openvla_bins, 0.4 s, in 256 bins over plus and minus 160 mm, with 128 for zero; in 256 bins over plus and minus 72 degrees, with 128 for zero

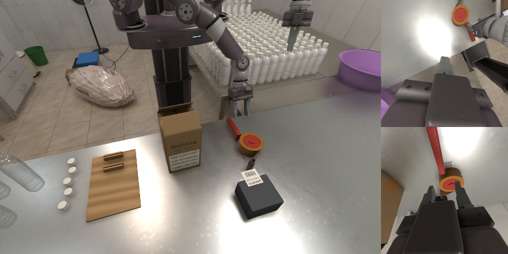R 227 -57 831, 12 91 40, 96 -21 18, 50. L 397 -316 732, -1 89 45, -92 -18 34, 0. Base. Camera 690, -1 -71 -71

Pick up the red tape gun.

128 151 152 128 128 128 136 128 152 151 128 128 128 0 128 128 128
